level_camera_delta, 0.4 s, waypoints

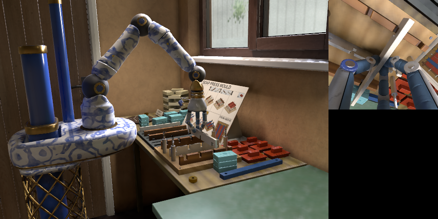R 135 375 1250, -1 100 -2, 93 2 37, 3, tips 0 -14 146, 6 5 144, -5 4 146. Base. Camera 468, -1 21 98, 100 4 0

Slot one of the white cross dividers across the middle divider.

R500521502496499502506t500519490i480488485m521486483 B500500500
